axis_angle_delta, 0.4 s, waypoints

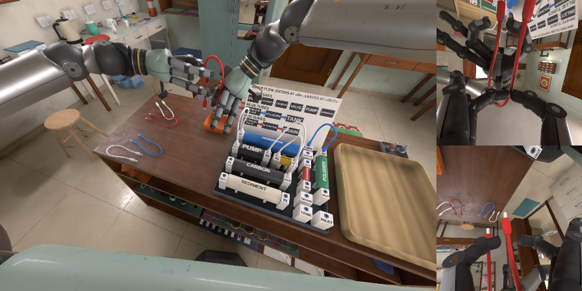R 540 66 1151, -19 61 -77, -97 -24 5, 25, tips 0 -22 129, 23 101 131, 0 20 130, -23 103 129. L 565 88 1267, 22 -96 -16, 97 23 -2, 0, tips 0 11 131, 23 -85 142, 0 -7 132, -23 -78 145. Base. Head 6 50. Camera 132 9 1475, 63 6 -77, 10 -100 0

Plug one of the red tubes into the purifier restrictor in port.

right position: 0.1 -1.0 0.2; gripper: 1.3; thumb: 0.0 0.6 0.0; index: 0.0 0.2 -0.2; middle: 0.0 -0.7 0.0; ring: 0.0 0.0 0.0
left position: 0.0 0.0 0.0; thumb: 0.0 -0.9 -0.6; index: 0.0 -0.4 -0.3; middle: 0.0 1.5 -1.0; ring: 0.0 0.0 0.0
base: 0.0 0.0 0.0
